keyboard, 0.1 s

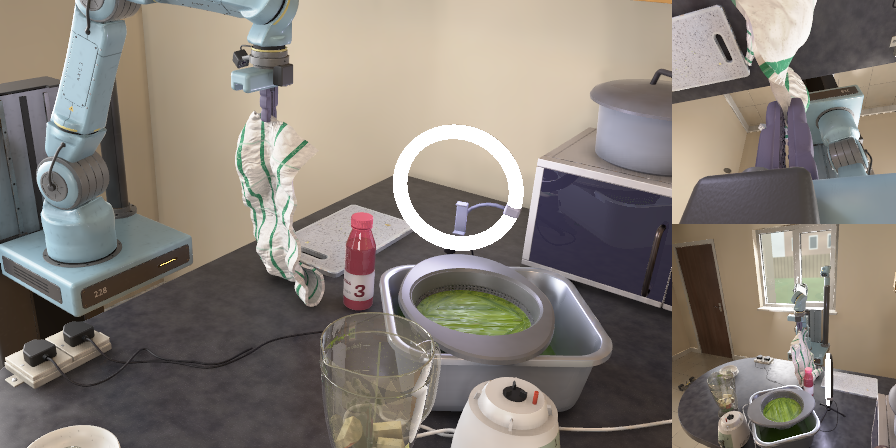R -110 330 1214, -1 100 0, -60 0 -80, 3. Camera 716, 1 41 91, 100 -3 0

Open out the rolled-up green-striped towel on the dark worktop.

> d4 r11 w6 x3
